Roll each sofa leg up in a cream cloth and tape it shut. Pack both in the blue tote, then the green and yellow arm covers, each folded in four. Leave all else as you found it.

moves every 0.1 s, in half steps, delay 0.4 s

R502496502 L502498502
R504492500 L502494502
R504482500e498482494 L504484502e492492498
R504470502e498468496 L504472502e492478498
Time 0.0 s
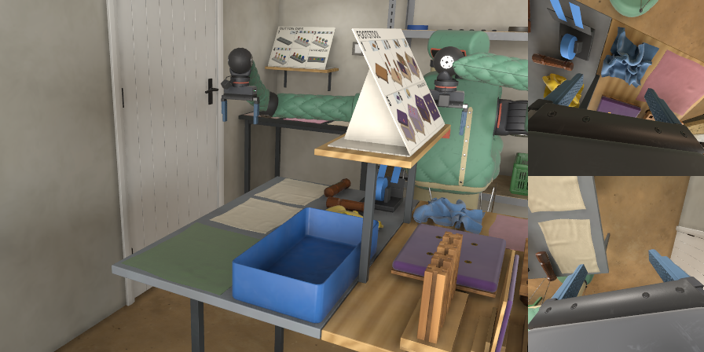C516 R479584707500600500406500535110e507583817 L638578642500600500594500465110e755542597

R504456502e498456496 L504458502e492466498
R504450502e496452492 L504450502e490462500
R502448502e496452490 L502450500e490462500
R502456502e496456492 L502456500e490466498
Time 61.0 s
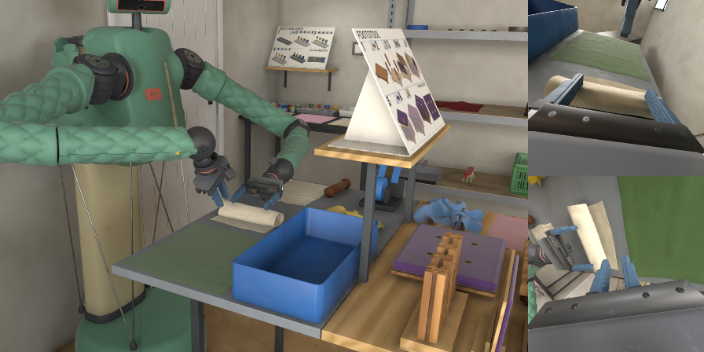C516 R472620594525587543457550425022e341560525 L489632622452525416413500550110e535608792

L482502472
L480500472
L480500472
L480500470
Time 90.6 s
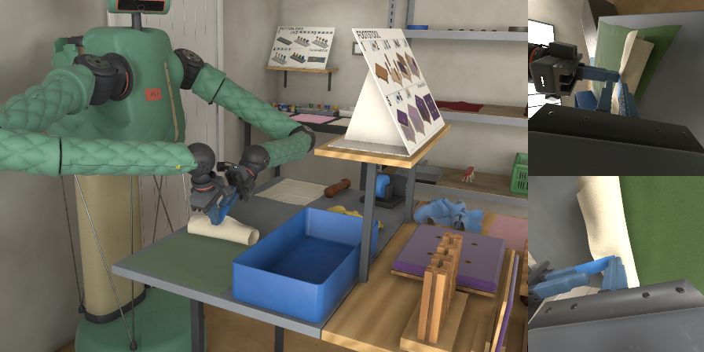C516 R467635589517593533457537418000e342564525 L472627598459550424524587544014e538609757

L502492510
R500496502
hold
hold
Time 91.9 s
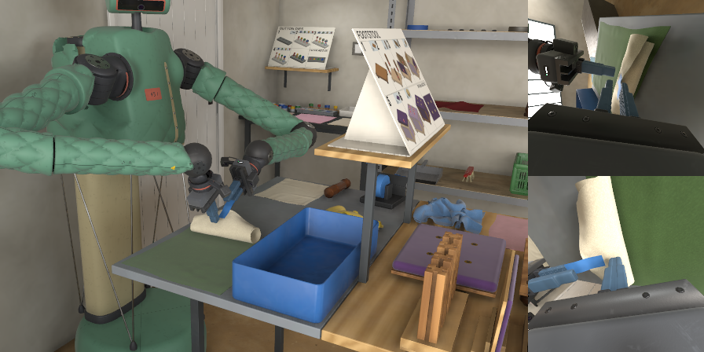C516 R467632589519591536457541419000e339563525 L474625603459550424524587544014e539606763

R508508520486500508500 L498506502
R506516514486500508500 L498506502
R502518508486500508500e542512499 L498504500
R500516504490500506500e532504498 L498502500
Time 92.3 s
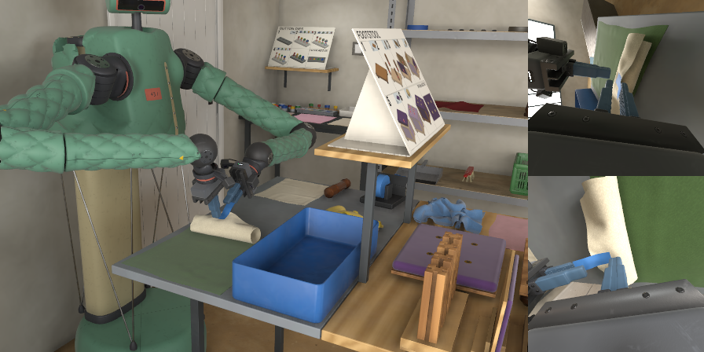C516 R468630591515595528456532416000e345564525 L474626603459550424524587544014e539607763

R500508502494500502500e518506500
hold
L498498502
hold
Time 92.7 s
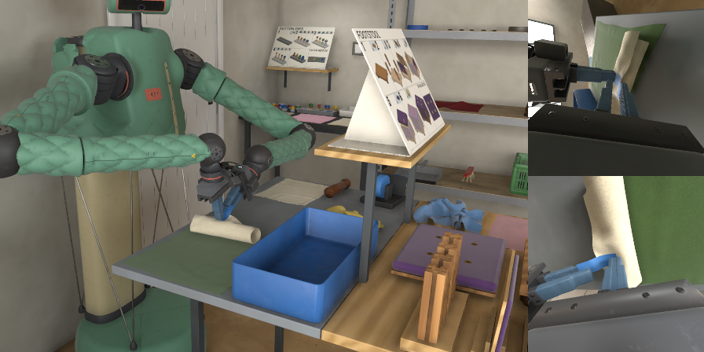C516 R469633594509598518454520413000e354567524 L474628602459550424524587544014e538608763

hold
R496504498 L498498500
R494506494 L494498496
R492506490 L492498492
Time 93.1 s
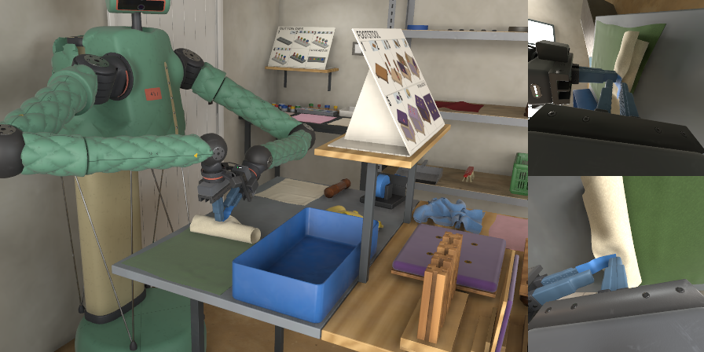C516 R469634594509598515454517413000e356567524 L474629602459550424524587544014e538608763

R490506488 L492498490
R490506486 L492498490
R492506486 L492498490
R492506488 L492498492
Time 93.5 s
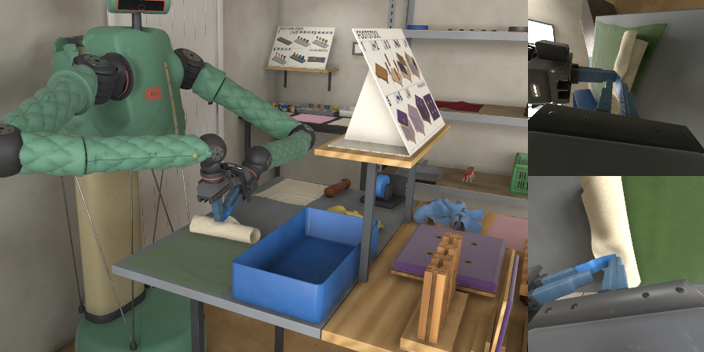C516 R469634593509598515454517413000e355566524 L473629602459550424524587544014e538608762

R492504490 L492498496
L496502500
L500508504
L500512506
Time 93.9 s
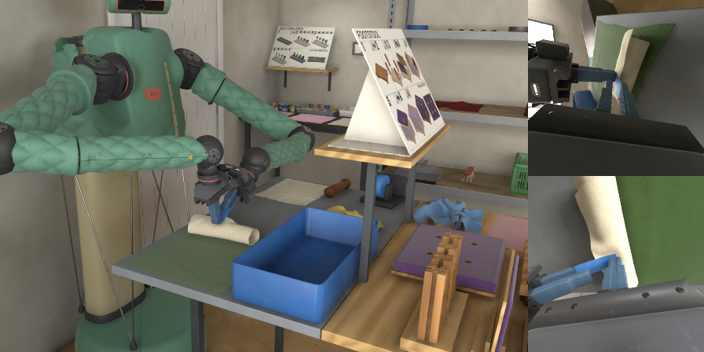C516 R467635589509598516454518413000e351565524 L472629598459550424523587544014e537609759

L498514504
L498516500
L496518498
L494516496
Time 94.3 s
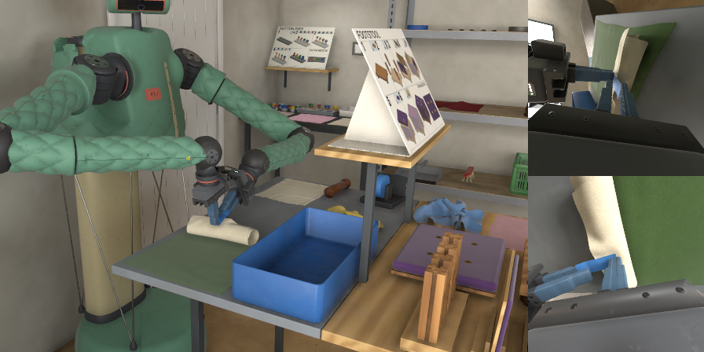C516 R466635588509598516454518413000e350565524 L471631598459550424524587544013e537610758

L492512494
L494508492
L494506494
R500504502 L496502498
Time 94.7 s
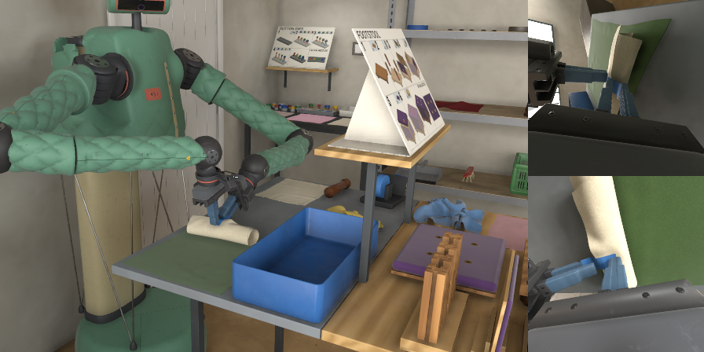C516 R466635588509598515454518413000e350565524 L471635597459550424524587544013e535612758

hold
hold
L498500500502500498504
L498502502504500498509
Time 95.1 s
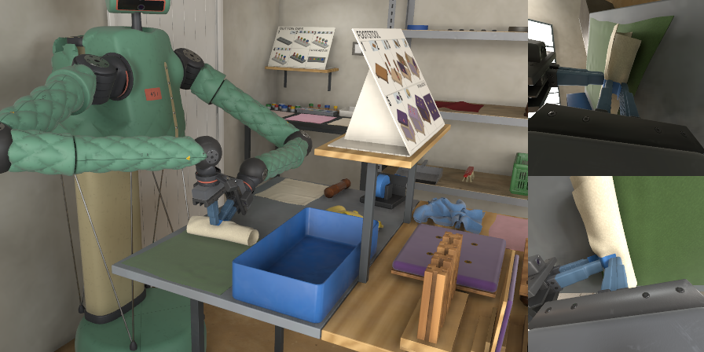C516 R466635588509598515454518413000e350565524 L470637595459550424523587544014e534614756

L500504504504500498500
L500502504504500498505
L500504504504500496500
L500502504504500496500
hold
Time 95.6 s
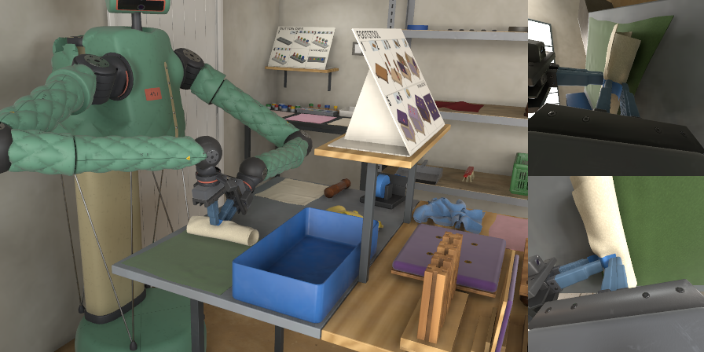C516 R466635588509598515454518413000e350565524 L470638596459551424524586545023e534614756

L498502502
hold
hold
L502498506
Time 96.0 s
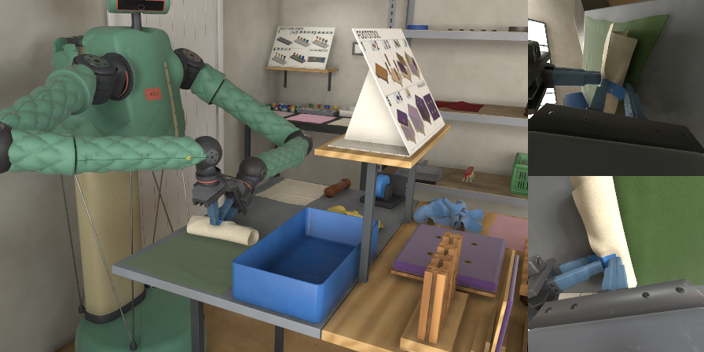C516 R466635588509598515454518413000e350565524 L470638596460554425526584547028e535613755

L504494510500500502500
L506490514498500502500
L508486518496500502500
L510486520
L508486518496500502500
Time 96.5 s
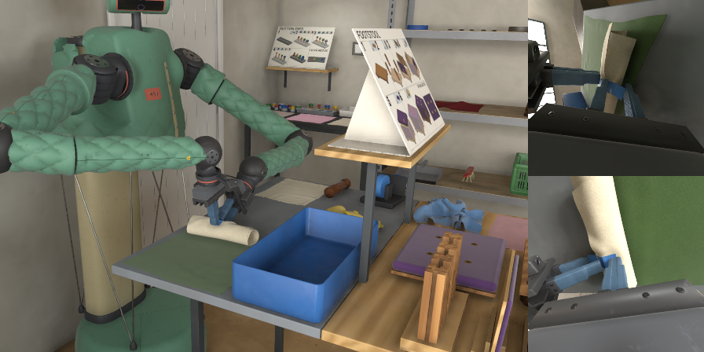C516 R466635588509598516454518413000e350565524 L471638597460554426526584547028e535613756

L508488516
L506490514
L502492508498502500500
hold
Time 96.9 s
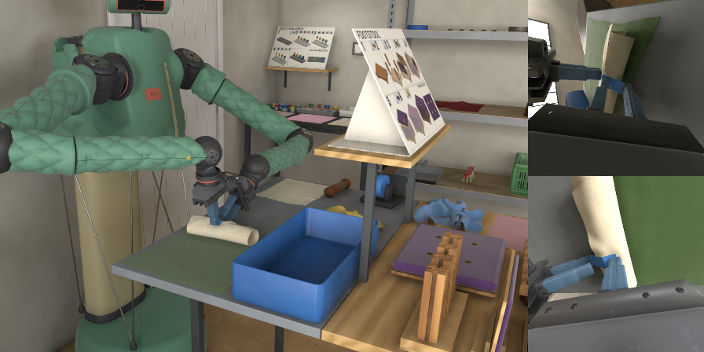C516 R466635588509598516454518413000e350565524 L472636600460552424524586545028e536612760

hold
hold
L498496500502500500493
L496496496504500498500
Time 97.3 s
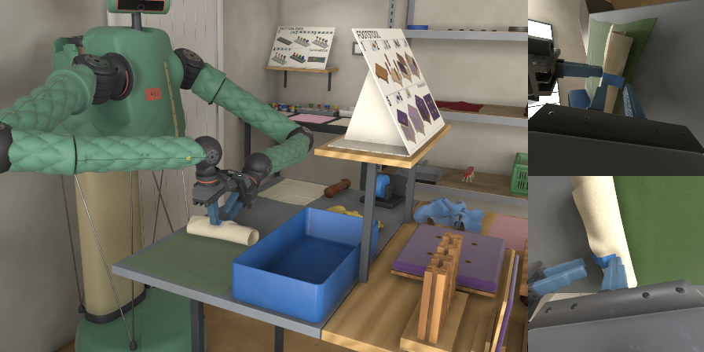C516 R466635588509598515454518413000e350565524 L474635602459550424524587544028e536611763

L494496492506500496500
L494496494506500496493
L498496498
L500498500502500500495
L498500500
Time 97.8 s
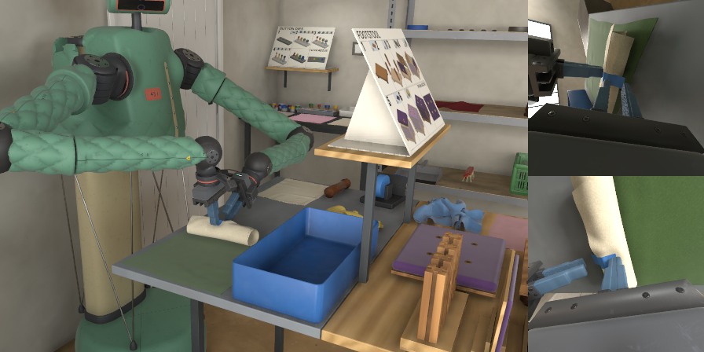C516 R466635588509598515454518413000e350565524 L473635601459551425525586545021e537610762

L496502496500500500497
L494506494
L494510492
L494512494
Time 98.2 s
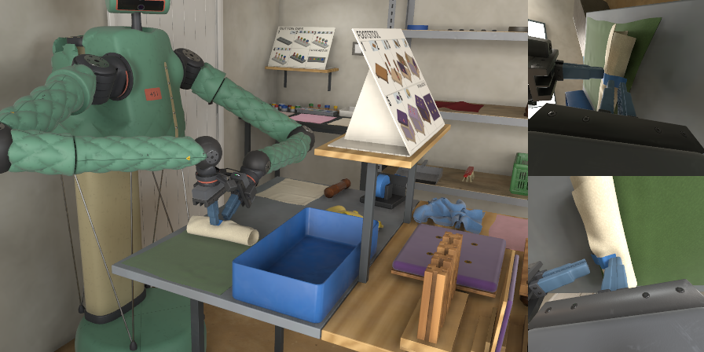C516 R466635588509598515454518413000e350565524 L473634600460554426526584548008e537609759

L494512494
L494510494e498502486
L492510492e498502484
L494506492
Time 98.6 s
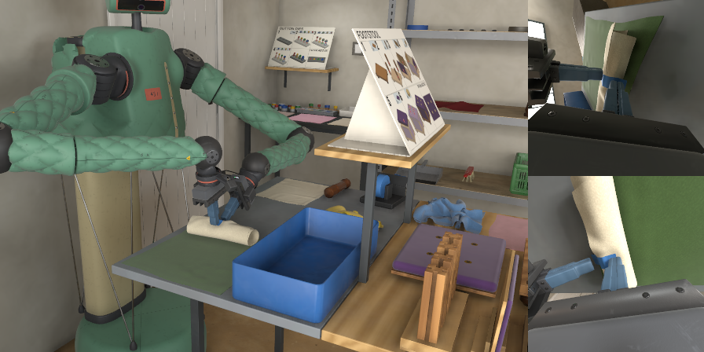C516 R466635588509598515454518413000e350565524 L472636598460554426526584548000e536611757

L494504494
L494502494
hold
hold
